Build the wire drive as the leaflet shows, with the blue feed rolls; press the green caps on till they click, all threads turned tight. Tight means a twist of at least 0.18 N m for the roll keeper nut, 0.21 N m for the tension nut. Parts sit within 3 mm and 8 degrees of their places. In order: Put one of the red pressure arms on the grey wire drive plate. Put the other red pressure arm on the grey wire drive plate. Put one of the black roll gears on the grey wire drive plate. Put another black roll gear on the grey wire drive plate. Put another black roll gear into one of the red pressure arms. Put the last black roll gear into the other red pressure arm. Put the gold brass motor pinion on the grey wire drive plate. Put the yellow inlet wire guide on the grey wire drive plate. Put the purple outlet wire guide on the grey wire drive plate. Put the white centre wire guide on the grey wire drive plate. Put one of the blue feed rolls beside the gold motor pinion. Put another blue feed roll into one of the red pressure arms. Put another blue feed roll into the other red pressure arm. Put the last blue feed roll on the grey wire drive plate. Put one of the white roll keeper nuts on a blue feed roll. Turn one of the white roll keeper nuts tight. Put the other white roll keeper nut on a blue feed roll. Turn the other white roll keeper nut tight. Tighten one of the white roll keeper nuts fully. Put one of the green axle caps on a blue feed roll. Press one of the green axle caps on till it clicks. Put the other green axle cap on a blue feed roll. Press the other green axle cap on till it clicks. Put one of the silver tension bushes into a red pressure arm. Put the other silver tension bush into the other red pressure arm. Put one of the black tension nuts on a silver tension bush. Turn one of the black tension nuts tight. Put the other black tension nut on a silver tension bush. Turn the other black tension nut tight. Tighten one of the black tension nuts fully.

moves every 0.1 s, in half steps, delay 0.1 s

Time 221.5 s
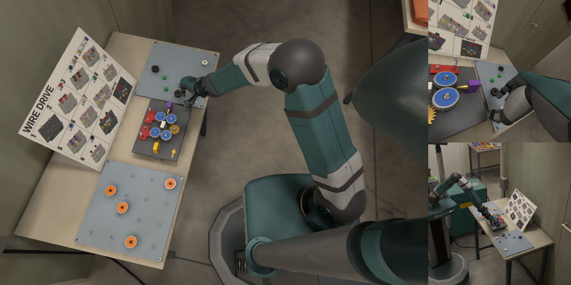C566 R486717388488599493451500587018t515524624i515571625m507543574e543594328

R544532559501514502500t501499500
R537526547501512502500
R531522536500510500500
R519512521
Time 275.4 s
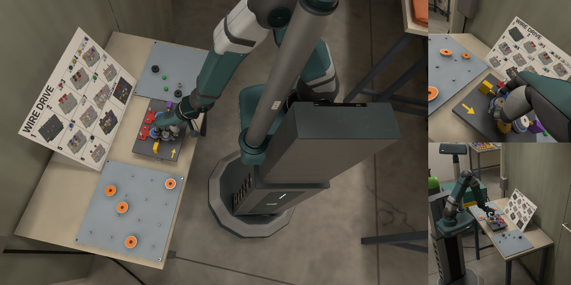C566 R470716348497599484401500516014t517528624i516572627m506544574e533582357

R515500534500508500500i499494498
R488500527500506500500
R456500515i500492498
R463500496500498500500i500497499
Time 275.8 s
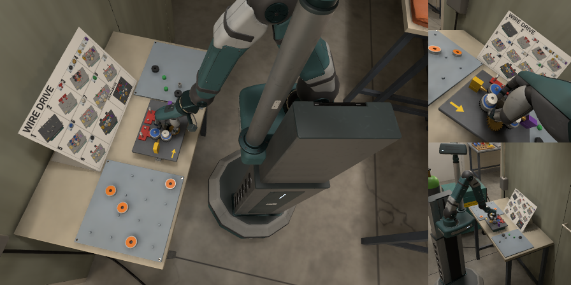C566 R470716354496599485402499521015t516526624i515569625m506544574e532583359

R491500476500494500500t500501500i500500501
R492500468500492500500t503505500
R485500468500494500500t505506500i500501501
R511500476500494500500t506508500
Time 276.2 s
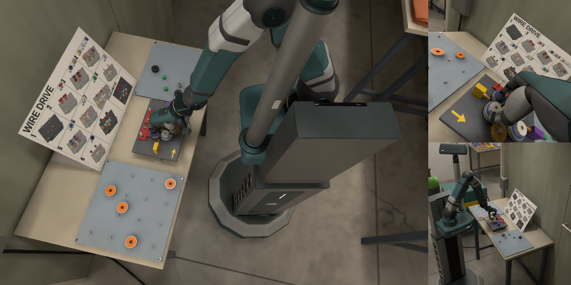C566 R465716349498599485401500517021t512519625i515568626m506543574e531584358

R546500487t504510499
R538498506498502501500t501505499
R510498525498506501500t499500500
R507502535500508500500t498498500
